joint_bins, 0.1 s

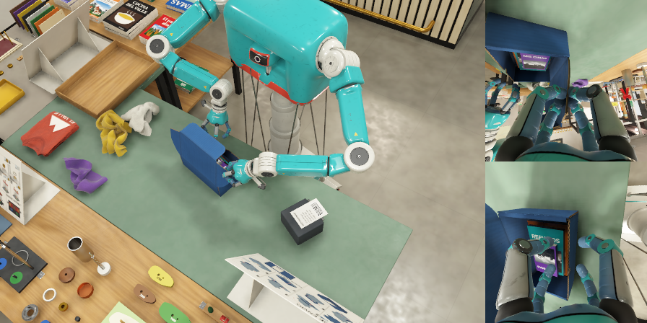R joints 68 29 -94 118 43 -81 -25, 344 -66 100, 34 3 -94, -67 71 -22, 53, tips 0 -33 123, 33 0 123, 0 33 123, -33 0 123. L joints 37 55 -52 107 76 -38 -71, 469 149 162, 33 -68 -66, 53 71 -47, 5, tips 0 10 120, 6 0 119, 0 -8 121, -8 0 120. Torso joints 545. Base. Camera 951 882 1501, -35 -45 -82, -71 70 -8

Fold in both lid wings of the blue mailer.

126 151 132 140 131 145 118 107 128 128 128 128 128 128 128 128 128 128 128 128 128 128 128 128 128 128 128 0 128 128 128 128 128 128 128 128 128 128 128 128 128 128 128 128
